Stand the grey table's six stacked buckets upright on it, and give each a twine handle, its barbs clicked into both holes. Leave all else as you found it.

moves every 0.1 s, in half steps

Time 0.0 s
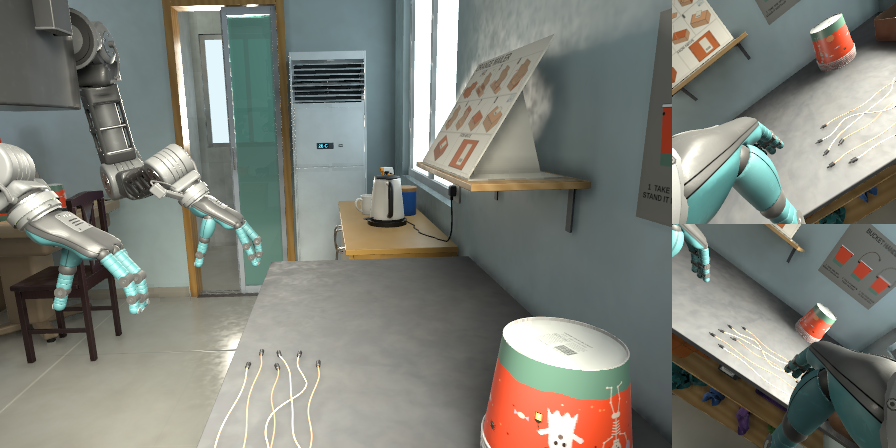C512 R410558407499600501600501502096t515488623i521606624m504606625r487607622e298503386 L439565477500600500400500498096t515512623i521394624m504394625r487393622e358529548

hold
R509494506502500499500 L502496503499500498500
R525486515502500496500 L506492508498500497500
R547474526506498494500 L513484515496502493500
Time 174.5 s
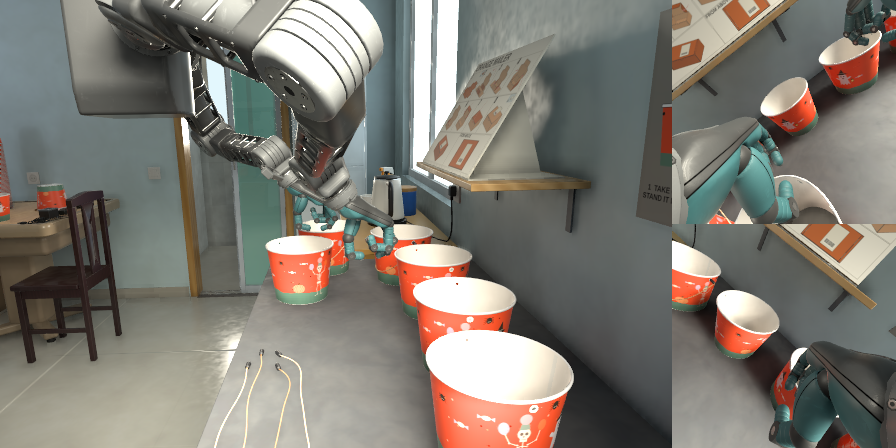C512 R511564462500600500596500527012t517528606i517566608m507543574r490540566e493481370 L482564529500600500400500502012t517472606i517434608m507456574r490460566e403504603

R496502501 B500500500
R481510496500498500500
R459522494500496500500
R428542491500492500500
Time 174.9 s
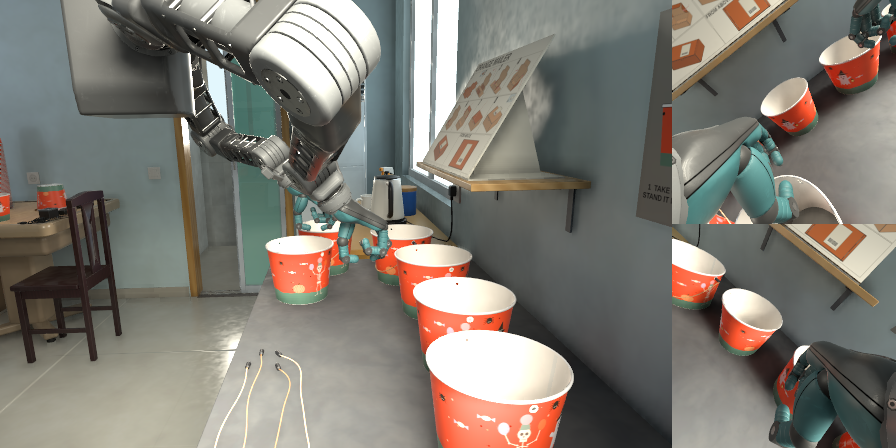C512 R506566461500600500596500528012t517528606i517566608m507543574r490540566e491483370 L482564529500600500400500502012t517472606i517434608m507456574r490460566e403504603

R406558489500488500500e481536501 L498498501
R395568487500486500500e479540505
R393570485500484500500e476544507
R393568485500484500500e474546508
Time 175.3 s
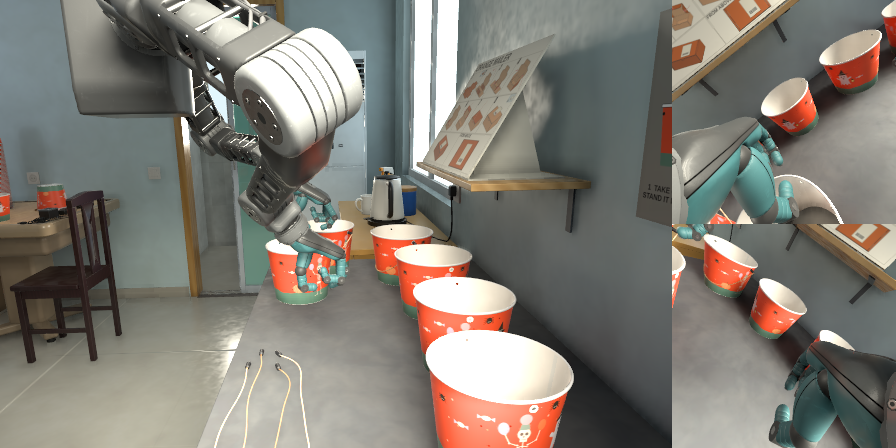C512 R484580459500600500592500538012t517528606i517566608m507543574r490540566e487492370 L482563529500600500400500502012t517472606i517434608m507456574r490460566e403504603

R393568485500484500500e475550512
R398570485500486500500e474550518
R407568488500488500500
R436558490
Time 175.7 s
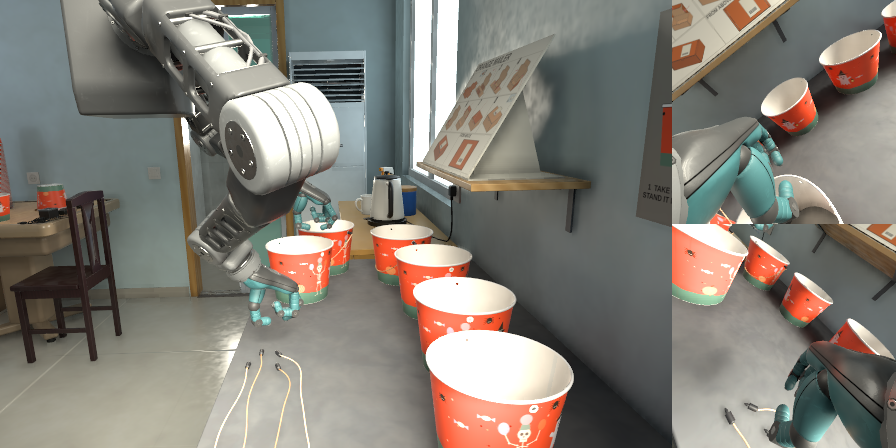C512 R462594456500600500588500548012t517528606i517566608m507543574r490540566e481503374 L482563529500600500400500502012t517472606i517434608m507456574r490460566e403504603

R466544492
R488524496
R497508499
R500500500500498500500
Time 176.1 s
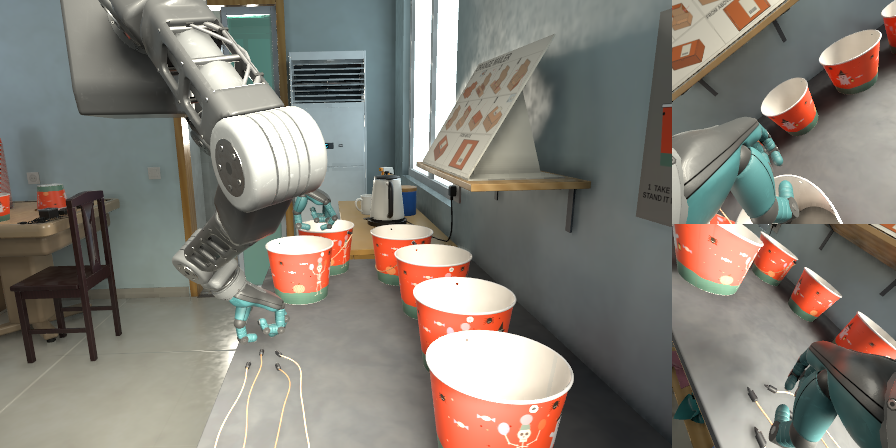C512 R458600455500600500588500548012t517528606i517566608m507543574r490540566e478506376 L482563529500600500400500502012t517472606i517434608m507456574r490460566e403504603

R502500499
hold
hold
hold
R505512511498494501500t500502500i500498499
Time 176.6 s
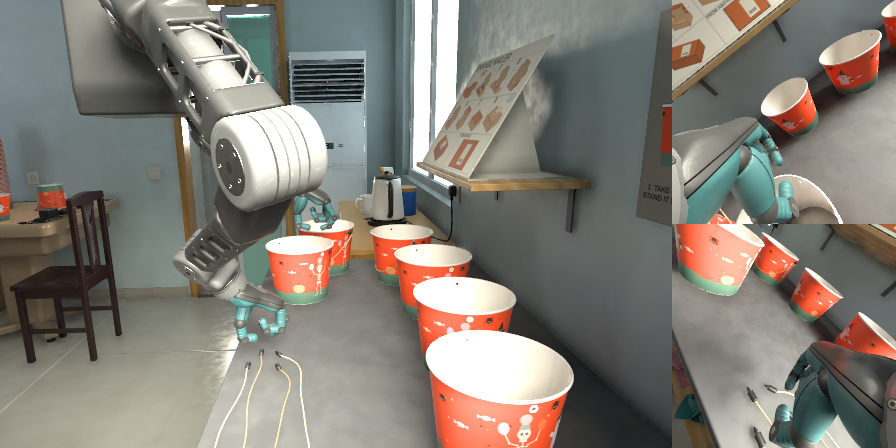C512 R458601455500600500587500549012t517528606i517566608m507543574r490540566e478506375 L482563529500600500400500502012t517472606i517434608m507456574r490460566e403504603

R513528523498490501500t501509497i502491496m500500498r500500498e515508526
R525542526500488500500t501503499i501497499m499500500r500500499e517510532
R529548521500488500500t501509496i501491496m500500498r500500498
R525540512t500498501i500500501m500500501r500500501
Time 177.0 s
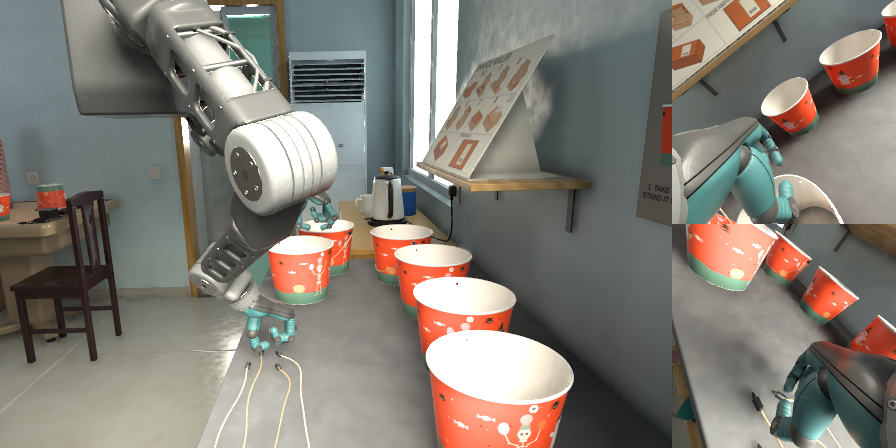C512 R462609459500600500583500556002t518534604i519560605m506543573r490540565e481508381 L482563529500600500400500502012t517472606i517434608m507456574r490460566e403504603

R519526504t500505499i501494498m500500499r500500499
R512516499t499496503i499504503m500500502r500500502
R507510500r500500501
Ri499505503
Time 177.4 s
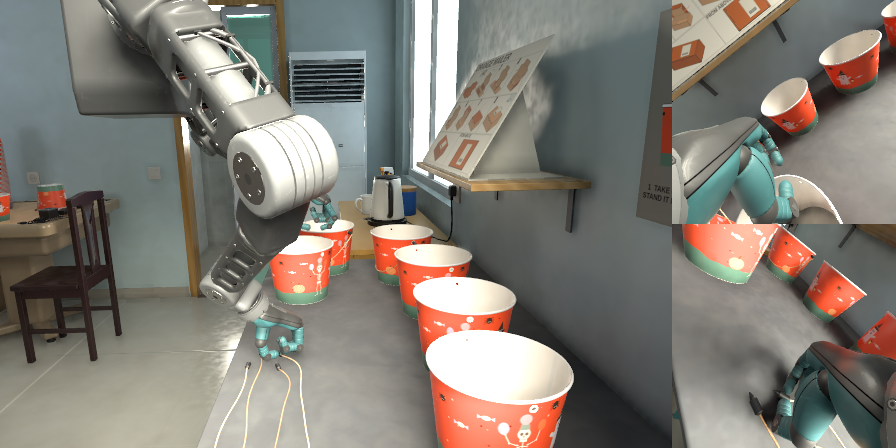C512 R465613460500600500582500557002t517534605i519559606m507543574r490540566e481509383 L482563529500600500400500502012t517472606i517434608m507456574r490460566e403504603

Rt500498501
Ri499504502
Rt500498501
Rt500503501i500497502
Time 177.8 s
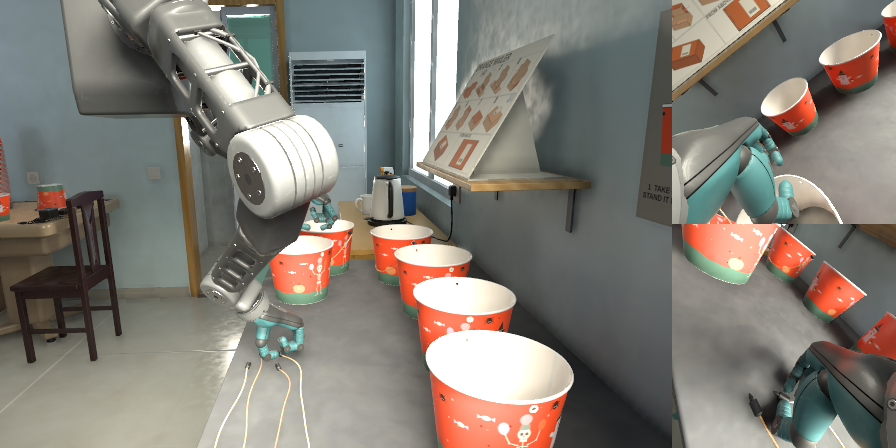C512 R465613460500600500582500557004t517533606i518560607m507543574r490540566e481509383 L482563529500600500400500502012t517472606i517434608m507456574r490460566e403504603

Rt500504501i500497501
Ri500496501
R498504497t500503500i500495500
Rt501500500i500498500
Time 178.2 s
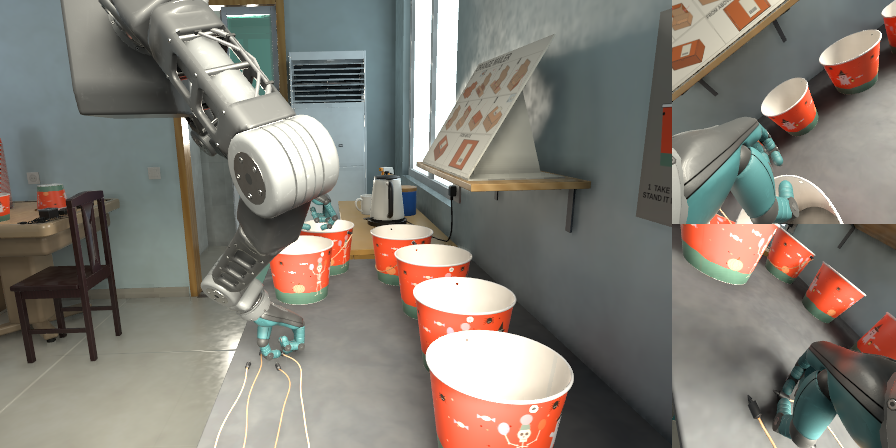C512 R466613460500600500582500557000t517536607i518557608m507543574r490540566e481509383 L482563529500600500400500502012t517472606i517434608m507456574r490460566e403504603

Rt501505496i501494496m500500499r500500499
Rt502513491i503488492m500500497r500500497
Rt503519487i504483488
Rt502517490m500500497r500500497
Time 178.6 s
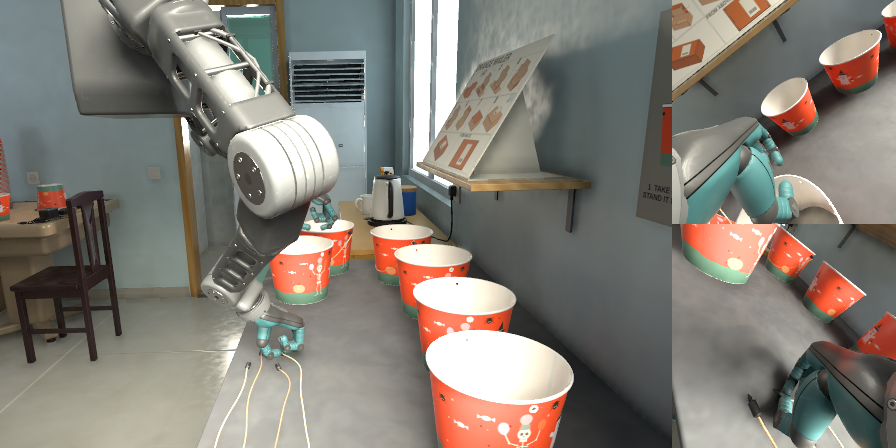C512 R466613460500600500582500557000t518538604i519556606m507543572r490540563e481509383 L482563529500600500400500502012t517472606i517434608m507456574r490460566e403504603

Rt502517490i504482489m500500497r500500497
Rm500500497
Rm500500497r500500497
R496502498i504482488m500500497
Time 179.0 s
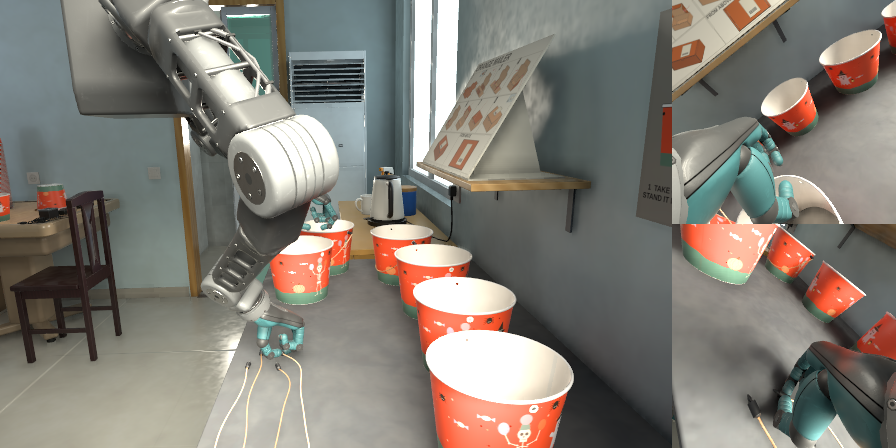C512 R466613460500600500582500557000t518539605i519555607m507543568r490540560e481509383 L482563529500600500400500502012t517472606i517434608m507456574r490460566e403504603

R496500498m500500497r500501497
R496496498
R499490498m500500497r500501498
R503482501
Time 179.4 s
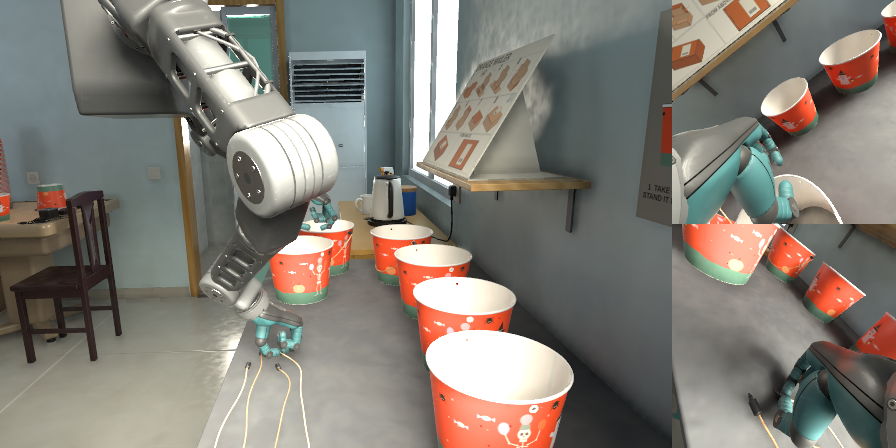C512 R465612460500600500582500557000t518538605i519555607m507543565r490541557e481509382 L482563529500600500400500502012t517472606i517434608m507456574r490460566e403504603

R506474501e511486495
R508466502500498500500i504482487m500502499r500501499
R514448503500496500500
R524428503500494500500
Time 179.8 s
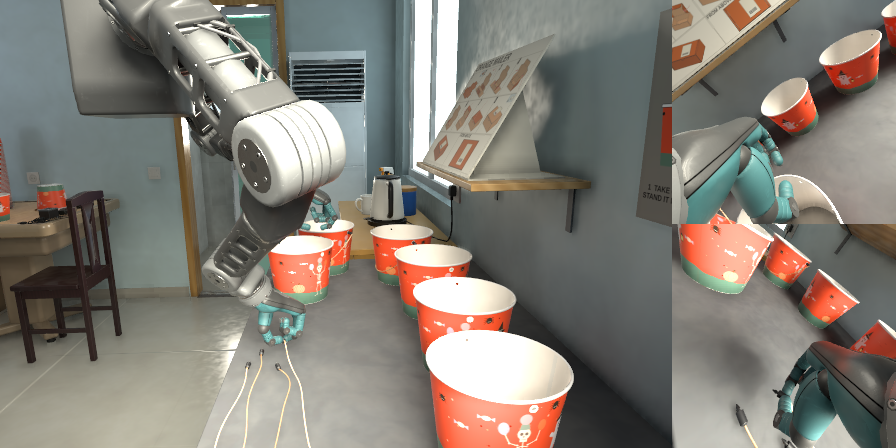C512 R467604460500600500582500558000t518538605i519555607m507545563r490542556e484504379 L482563529500600500400500502012t517472606i517434608m507456574r490460566e403504603

R538416506500492500500e526446470
R552412509500488500500e531434471
R566410511500484500500e529426471
R573410511500482500500e526420470
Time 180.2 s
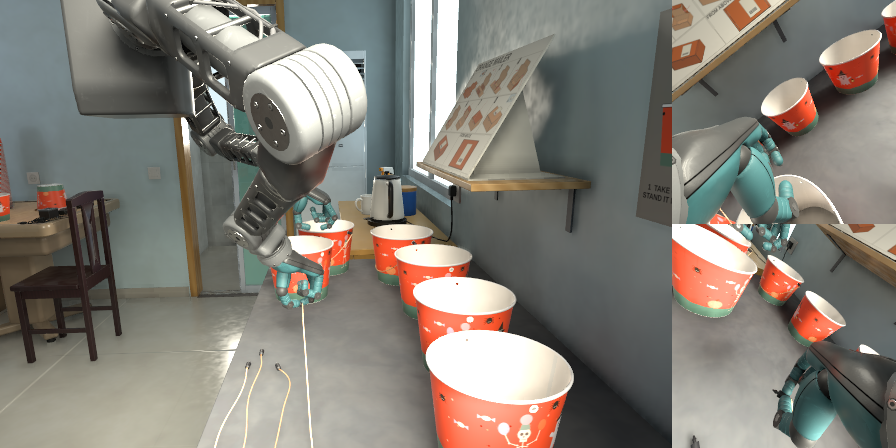C512 R478585462500600500576500565000t518538605i519555607m507545563r490543556e489491373 L482563529501600500400501502012t517472606i517434608m507456574r490460566e402504603

R577410513500480500500
R576410516500480500500
R569414523500480500500
R558420536500482500500e527438508
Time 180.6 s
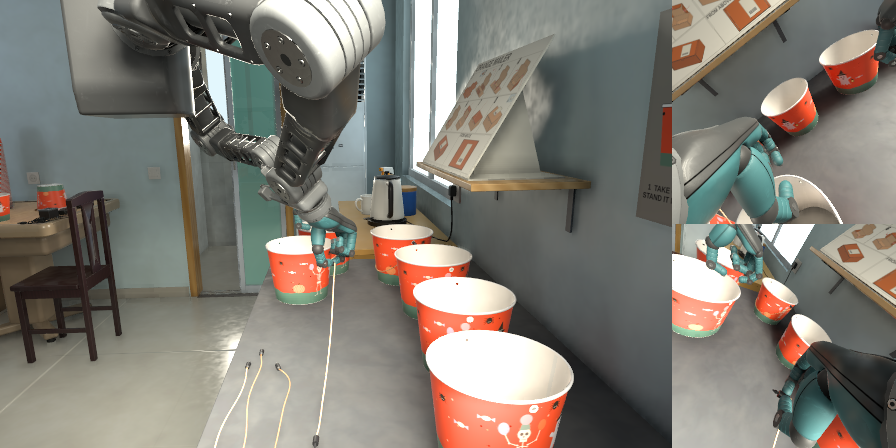C512 R494566466500600500566500575000t518538605i519555607m507545563r490543556e493474368 L482563529501600500400501502012t517472606i517434608m507456574r490460566e402504603

R543430556500482500500
R528440573500482500500 L501502497
R517446583500484500500 L501508480501502502500
R514450585500484500500 L501518458
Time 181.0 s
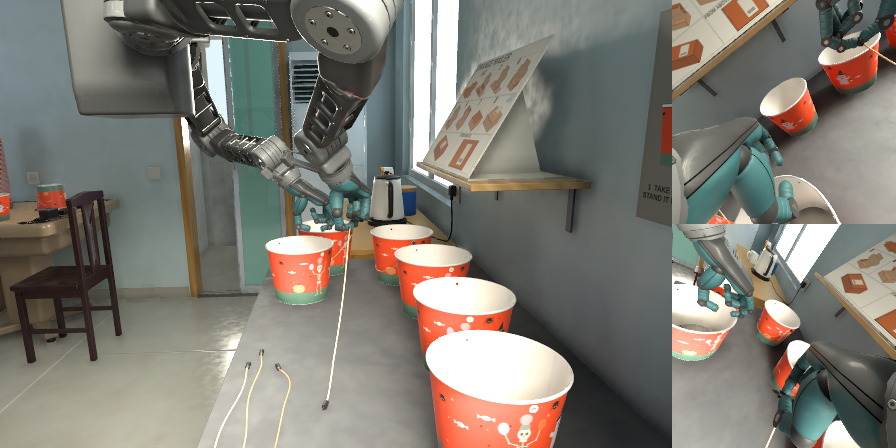C512 R501552480500600500555500583000t518538605i519555607m507545563r490543556e503466378 L482564528500600500400500503012t517472606i517434608m507456574r490460566e403505602

R512454586500486500500e544470579 L506532426500504500500
R511462584500488500500e538472578 L506544402500506500500
R511470580500492500500e531476578 L508552391500508500500
R510478575500494500500e524486571 L510554387500510500500
